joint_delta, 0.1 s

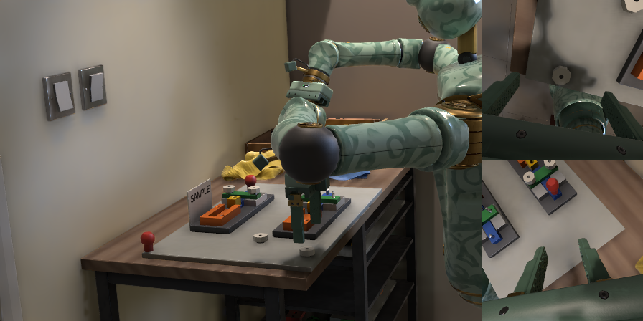R joints 126 61 -106 95 -80 74 -57, 573 -258 1018, 25 52 -82, 91 -42 1, 42. L joints 110 60 -94 135 -120 108 43, 383 228 920, 0 -1 -100, 5 -100 1, 109. Torso joints 230. Base. Camera -116 1630 1394, 40 -89 -22, -92 -40 -7

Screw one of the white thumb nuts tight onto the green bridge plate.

L493503496499493494499460 B500500500
